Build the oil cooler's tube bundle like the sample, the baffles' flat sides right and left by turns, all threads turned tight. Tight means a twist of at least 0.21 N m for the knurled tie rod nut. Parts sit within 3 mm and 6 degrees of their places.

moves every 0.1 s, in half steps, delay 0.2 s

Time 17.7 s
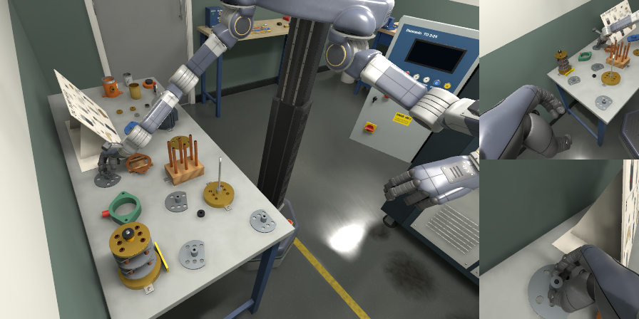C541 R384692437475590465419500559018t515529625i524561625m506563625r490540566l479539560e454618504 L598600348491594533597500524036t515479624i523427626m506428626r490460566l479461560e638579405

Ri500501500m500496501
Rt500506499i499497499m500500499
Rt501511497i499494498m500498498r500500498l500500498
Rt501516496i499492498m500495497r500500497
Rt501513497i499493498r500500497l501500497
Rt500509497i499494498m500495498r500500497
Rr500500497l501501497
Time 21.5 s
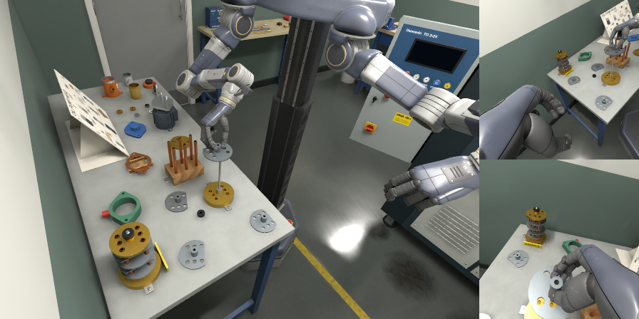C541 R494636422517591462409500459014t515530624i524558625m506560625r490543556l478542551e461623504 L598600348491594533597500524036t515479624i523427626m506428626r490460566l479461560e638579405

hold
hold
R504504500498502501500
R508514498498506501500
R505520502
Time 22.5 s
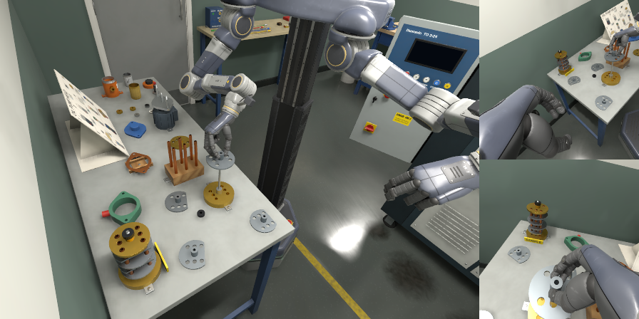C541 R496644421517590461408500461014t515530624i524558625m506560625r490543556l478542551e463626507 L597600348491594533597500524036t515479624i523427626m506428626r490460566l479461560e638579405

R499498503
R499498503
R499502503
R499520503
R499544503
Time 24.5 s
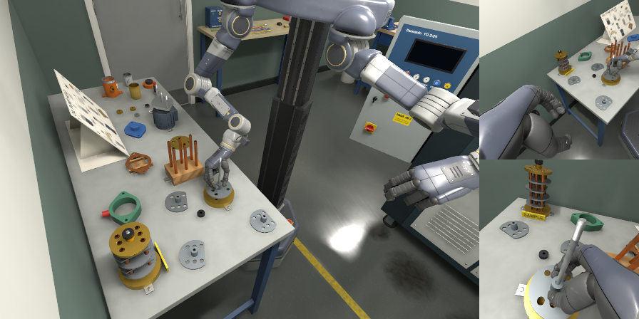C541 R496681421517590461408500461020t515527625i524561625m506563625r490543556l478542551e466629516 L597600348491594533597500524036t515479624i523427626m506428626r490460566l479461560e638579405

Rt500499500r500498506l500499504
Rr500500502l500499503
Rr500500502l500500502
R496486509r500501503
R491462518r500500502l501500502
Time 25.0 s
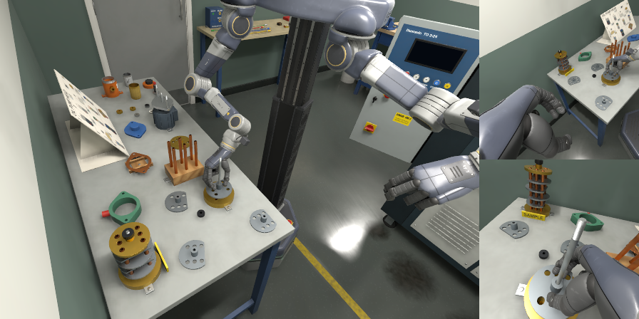C541 R496681421517590461408500461030t515524624i524569625m506569625r490541562l478539556e466629516 L597600348491594533597500524036t515479624i523427626m506428626r490460566l479461560e638579405

R481438521500492500500t500497500i500503500m500503500r500500502l501500502
R471422513500480500500e439460513
R462418504500470500500t500498500r500499501l500500501e428444509
R459422494500466500500r500499501e429438511
R458430488500464500500e433432509
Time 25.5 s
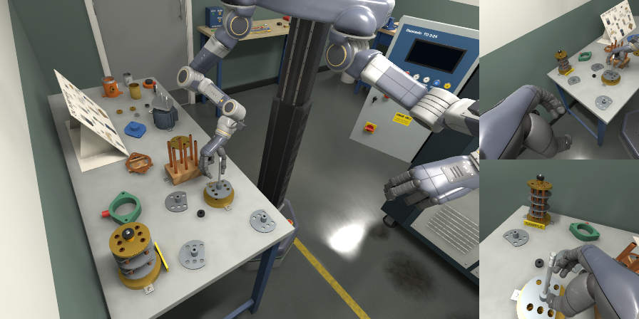C541 R491667424521590462412500452035t515522625i524571625m506572625r490541565l479539559e459624519 L598600348491594533597500524036t515479624i523427626m506428626r490460566l479461560e638580405

R456438484500462500500e435422508
R452448484500462500500
R444460483500462500500
R436472481500462500500
R430482477500462500500
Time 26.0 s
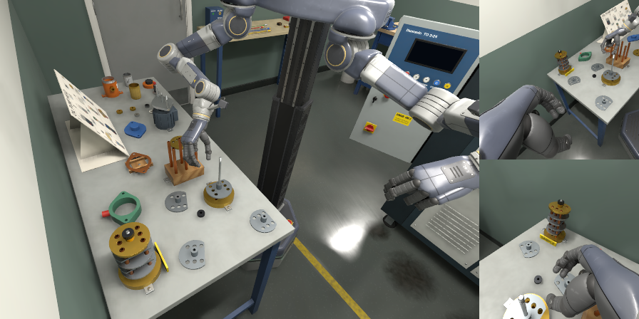C541 R479650420532591472435500424036t515521624i524572625m506572625r490540566l478539559e440605522 L597600348491594533597500524036t515479624i523427626m506428626r490460566l479461560e638579405

R433490478500466500500
R441498481500470500500
R448502481500472500500e491448473
R453508483500474500500e501500484
R459518485500472500500e510550493
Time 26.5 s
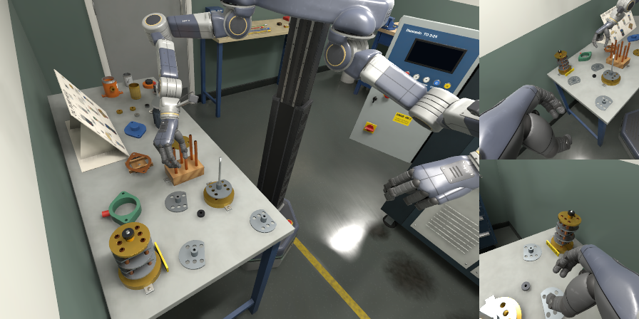C541 R462647414538591485462500407036t515521624i524572625m506572625r490540566l478539559e430577519 L597600348491594533597500524036t515479624i523427626m506428626r490460566l479461560e638579405

R465528489498468501500e519580493
R471542492497464499500
R477556494500462500500
R487568496501462502500
R496578497499462503500
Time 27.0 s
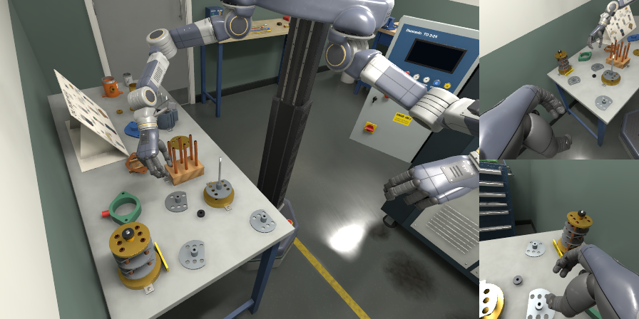C541 R452653410541591494487500401036t515521624i524572625m506572625r490540566l478539559e433589515 L597600348491594533597500524036t515479624i523427626m506428626r490460566l479461560e638579405

R502586499498464501500
R506586504498470501500e539534435
R513574507499480503500
R513552507499490503500
R507526505
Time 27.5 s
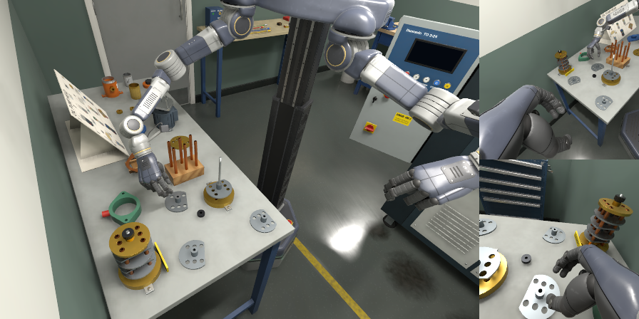C541 R452677410541591509522500402036t515521624i524572625m506572625r490540566l478539559e443603500 L597600348491594533597500524036t515479624i523427626m506428626r490460566l479461560e638579405

hold
hold
hold
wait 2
R499496503
hold
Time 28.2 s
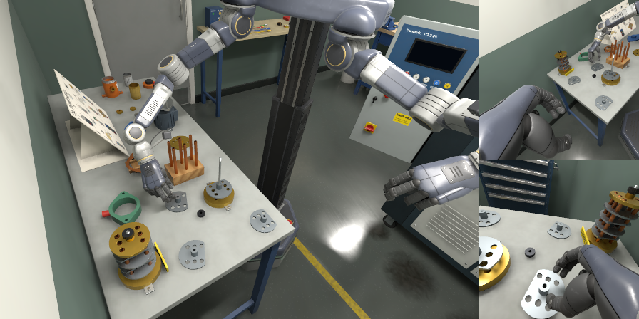C541 R453682410540591510524500403036t515521624i524572625m506572625r490540566l478539559e446606497 L597600348491594533597500524036t515479624i523427626m506428626r490460566l479461560e638579405

hold
R511520508
R522540512
R523546511
R517538507
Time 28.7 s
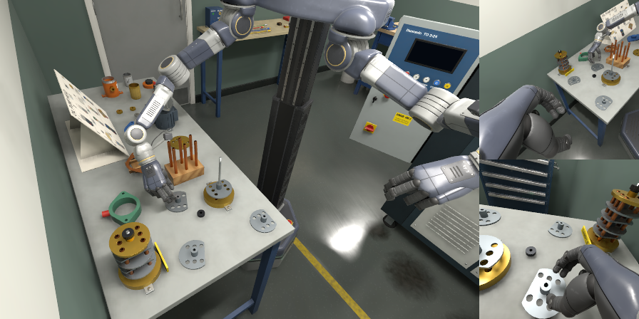C541 R455685411540591510524500403036t515521624i524572625m506572625r490540566l478539559e447607497 L597600348491594533597500524036t515479624i523427626m506428626r490460566l479461560e638579405

R510522506499500498500
R503506505
hold
Rt500505500i499496500m500497500
Rt500506500m500496500
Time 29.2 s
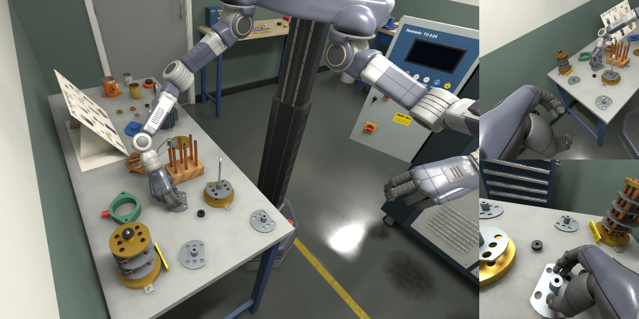C541 R458692412540591510524499403036t515521624i524572625m506572625r490540566l478539559e451611496 L597600348491594533597500524036t515479624i523427626m506428626r490460566l479461560e638579405

Ri500496500m500496500
Rt500505500i500496500m500496500
Rt500504500i500496500m500496500
Rt500504500i500496500m500496500
Rt500504500i500496500m500496500
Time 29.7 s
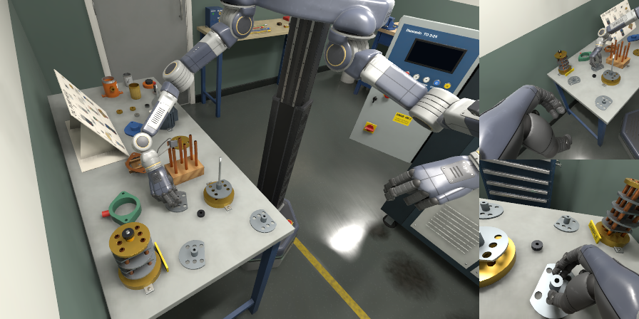C541 R458692412540591510524499403023t515529625i524566625m506567625r490540566l478539559e451611496 L597600348491594533597500524036t515479624i523427626m506428626r490460566l479461560e638579405

Rt500505500i500496500m500496500
Rt500499500i500500501m500496501
Rt500504499i500498500m500499500
Rt501510497i499496498m500498498r500501498l500500499
Rt501515495i499494497m500496497r500500497l501500497
Rt501511497i499496498m500496498r500500497
Ri499494499r500500497l501501497
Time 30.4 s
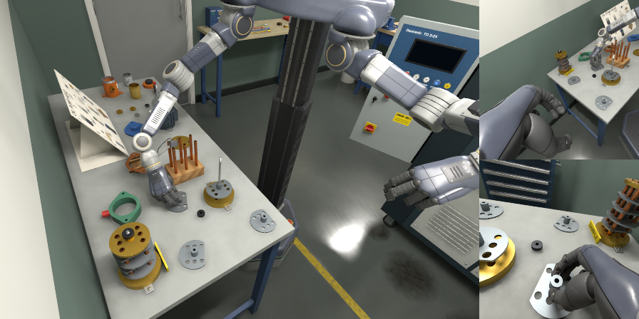C541 R458692412540591510524499403015t515532624i524562625m506562625r490540565l478539559e451611496 L597600348491594533597500524036t515479624i523427626m506428626r490460566l479461560e638579405

Rt501510497m499495498r500500497
Rt501511497r500500497l500500498
Rr500500497l500500498
R499494503i499494498m500495498l500500498
R499476503500502500500t501512497r500501498l500501498
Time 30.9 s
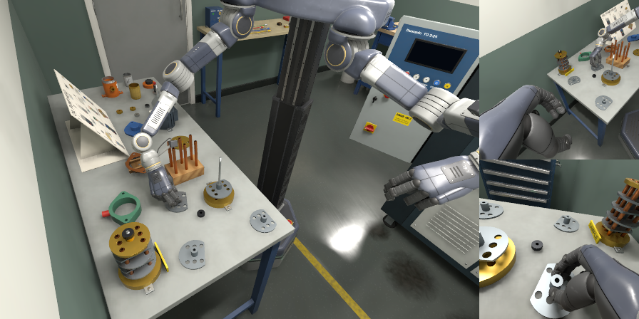C541 R458692412540591510524499403015t515533624i524562626m506562625r490540560l479540554e451611496 L597600348491594533597500524036t515479624i523427626m506428626r490460566l479461560e638579405

R499452503500506500500t502513496i499493498m500494498l500501498e472480528
R499424503500516500500t502514496r500501498e457468549
R500402504500524500500m500494498r499501499l500501499e452458560
R501390506500528500500r499501499e453448557
R503388505500530500500i499492497r499501499e456438549
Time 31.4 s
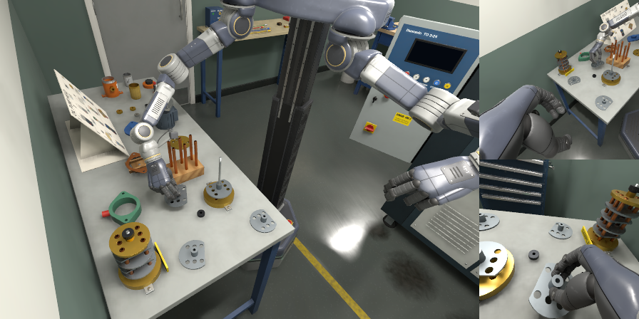C541 R458680412541591507516500401014t515533624i524562626m506562625r490541557l478541551e445607503 L597600348491594533597500524036t515479624i523427626m506428626r490460566l479461560e638580405

R503388505499530498500e459428539
R504388504499530498500e463416528
R504388504499530498500e468408521
R505390506501530497500e475402513
R508390507501532497500e482396509
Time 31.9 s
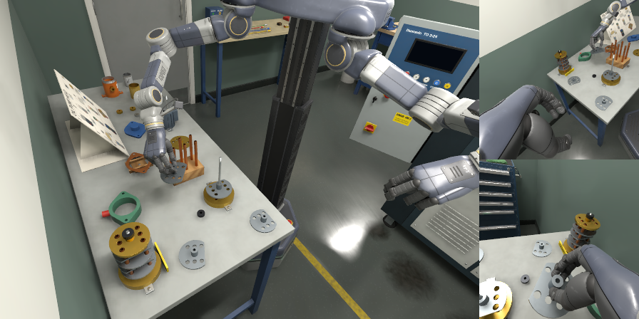C541 R458650412540591494488499401014t515533624i524562625m506562625r490542556l478542551e433589516 L597600348491594533597500524036t515479624i523427626m506428626r490460566l479461560e638579405

R516392510499532498500e490400507
R536406513499534498500e496436511
R556424518501536497500e499466503
R580450525501538497500
R595470528502536499500
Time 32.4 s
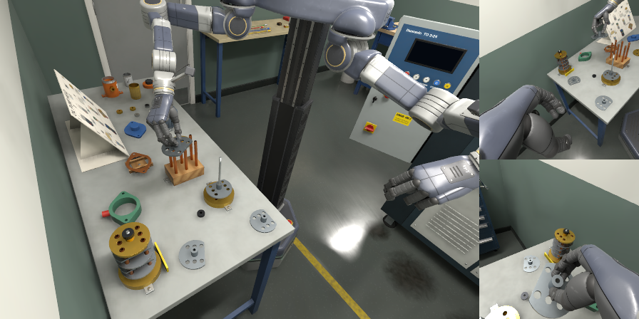C541 R464623414537591482459499409014t515533624i524562625m506562625r490542556l478542551e429563520 L597600348491594533597500524036t515479624i523427626m506428626r490460566l479461560e638580405

R604486528500534500500e505520430
R601500527499534498500e514524408 Le499502498
R586530524499534498500e523540399
R566556520500534500500e533556398
R539572514500530500500e532562426
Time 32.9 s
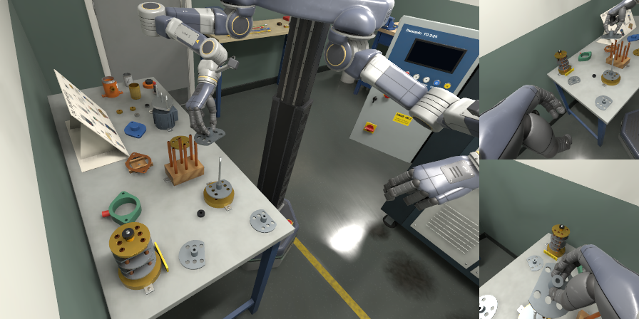C541 R489619420530591471432500427014t515533624i524562625m506562625r490542556l478542551e430565507 L597600348491594533597500524036t515479624i523427626m506428626r490460566l479461560e638579405

R513576509500524500500e524556459
R501562506500514500500e515538481
R498540505500506500500
R500518504
R500504504
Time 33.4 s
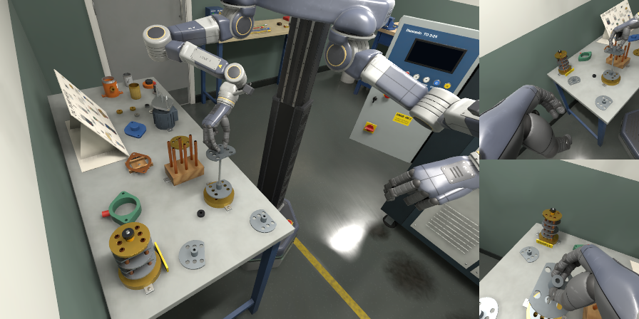C541 R496637422523591466418499443014t515533625i524562625m506562625r490542556l478542551e437580490 L597600348491594533597500524036t515479624i523427626m506428626r490460566l479461560e638579405

R499498503
Rt503515495i499493498m500494497r500501500
R499498503
R498506505
R498514510500502500500
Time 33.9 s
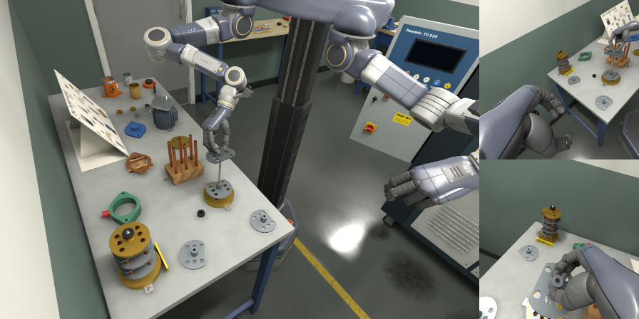C541 R496639422523591466417499443014t515533624i524562625m506562625r490542556l478542551e438581490 L598600348491594533597500524036t515479624i523427626m506428626r490460566l479461560e638579405

R499518507
R499520503
R503522501e504508496
R503522501e504508496
R501514502e504506498
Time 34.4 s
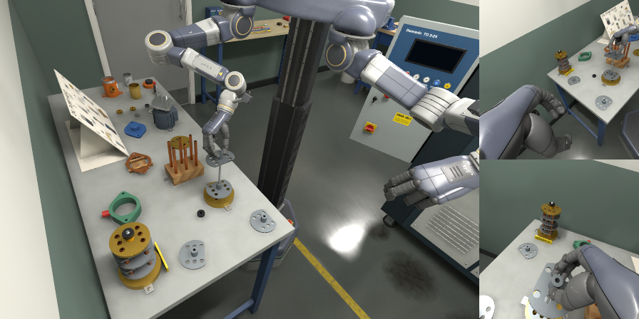C541 R496644422523591466417500444014t516533624i524562625m506562624r490543556l478542551e438584490 L597600348491594533597500524036t515479624i523427626m506428626r490460566l479461560e638579405

Re502502499
hold
hold
R501522502
R501548502e505522502
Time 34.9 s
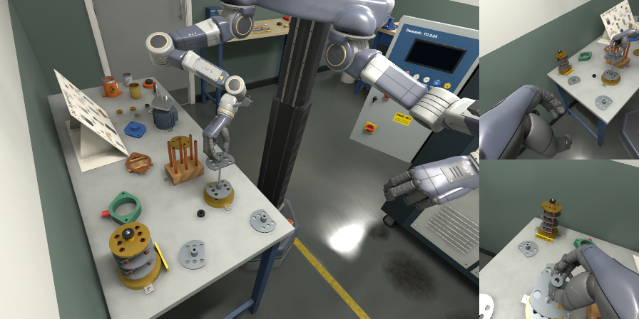C541 R496646422523591466417500444014t516533624i524562625m506562624r490543556l478542551e439585490 L597600348491594533597500524036t515479624i523427626m506428626r490460566l479461560e638579405

R499570503499498498500e511530504
R499582503e512536505
R499582503500498500500e515538503
R499570503e514534502
R499548503500498500500e510528506
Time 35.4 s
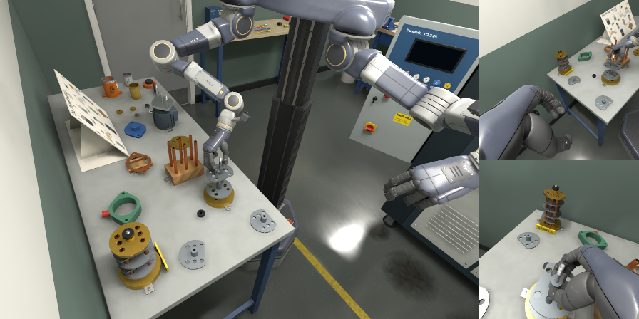C541 R496661422524591466418500443014t516533624i524562625m506562624r490543556l478542551e441592490 L597600348491594533597500524036t515479624i523427626m506428626r490460566l479461560e638579405

R499530503t501511497i499495499m500495499e508524512
R499514503t500504499i500498500m500498500
R499504503t500499500i500501500m500501500
Rt500498500i500502500m500502500
Rt500497500i500503500m500504500
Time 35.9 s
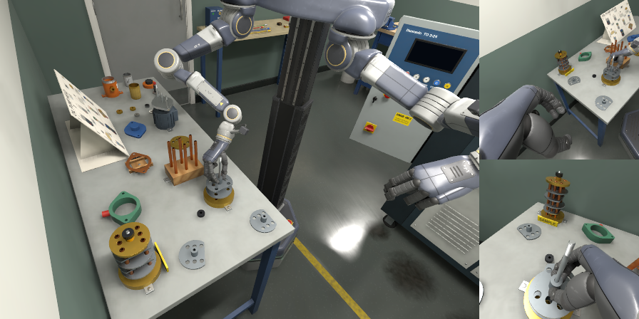C541 R496673422524591466418500442015t515532625i524563626m506562625r490543556l478542551e444599492 L597600348491594533597500524036t515479624i523427626m506428626r490460566l479461560e638579405

R499500503t500496500i500504500m500505500
Rt500494500i500505500m500505501r500499502l501498502
Rr500498506l500499503
Ri499502500r500499504l501498506
Rl500499504
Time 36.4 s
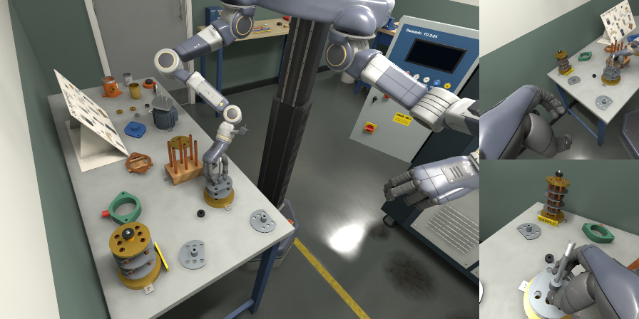C541 R496674422524591466418500442028t515526625i524569626m506568625r490542558l478541552e444599492 L597600348491594533597500524036t515479624i523427626m506428626r490460566l479461560e638579405

Rr500500502l500500502e505528527
Rl500500502e510556555
Rr500500502e520564566
Rr500500502e528562564
Rr500500502l501500501e535560561
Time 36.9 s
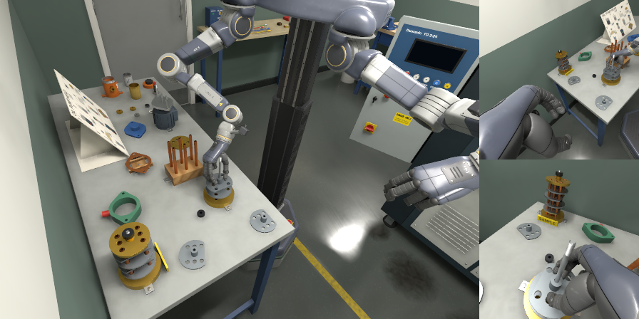C541 R496674422524591467418500442030t515524625i523570626m506569625r490541563l478540558e445605498 L597600348491594533597500524036t515479624i523427626m506428626r490460566l479461560e638579405

Rr500500502e541558558
Rl501500501e547556557
Rr500499501e554552553
Re558548549
Re546532533
